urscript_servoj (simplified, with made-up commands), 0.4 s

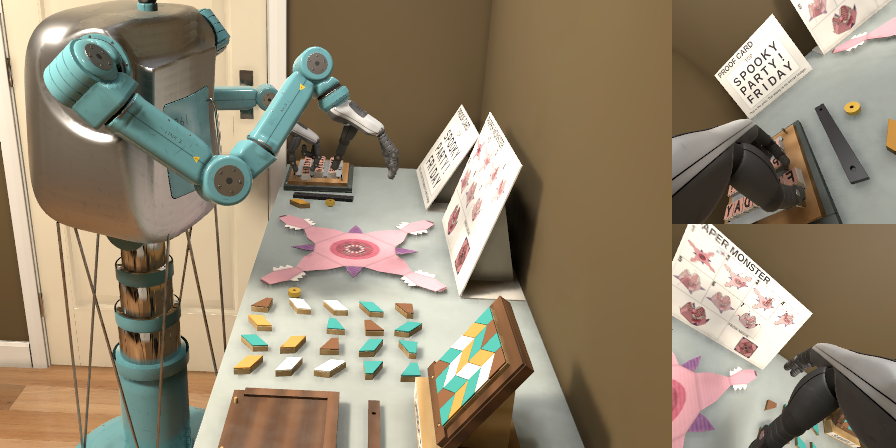R joints 47 -16 -41 98 -10 -112 39, 478 51 257, 0 0 -100, 100 0 0, 96, tips 15 -12 123, 21 106 124, 4 106 125. L joints -46 25 52 113 53 -52 -3, 186 579 63, -1 -1 -100, -89 -46 1, 21, tips 15 -20 124, 16 -67 125, 7 -45 63. Torso joints 363. Base. Camera 814 -1369 733, -24 89 -38, 96 27 3
right: servoj([0.8185, -0.2858, -0.7145, 1.7054, -0.1686, -1.9566, 0.6832])
right: rq_move(0)
right: set_thumb([0.015, -0.012, 0.123])
right: set_index([0.021, 0.106, 0.124])
right: set_middle([0.004, 0.106, 0.125])
left: servoj([-0.8008, 0.4340, 0.9139, 1.9718, 0.9266, -0.9160, -0.0597])
left: rq_move(199)
left: set_thumb([0.015, -0.020, 0.124])
left: set_index([0.016, -0.067, 0.125])
left: set_middle([0.007, -0.045, 0.063])
set_torso([0.363])
set_base([0.000, 0.000, 0.0000])

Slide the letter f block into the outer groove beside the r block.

right: servoj([0.8209, -0.2876, -0.7144, 1.7060, -0.1690, -1.9595, 0.6829])
left: servoj([-0.5007, 0.2049, 0.8134, 2.1942, 0.1564, -1.3456, 0.7102])
left: rq_move(210)
left: set_thumb([0.015, -0.024, 0.124])
left: set_index([0.015, -0.069, 0.125])
left: set_middle([0.007, -0.043, 0.071])
set_torso([0.362])
set_base([0.000, 0.000, -0.0003])
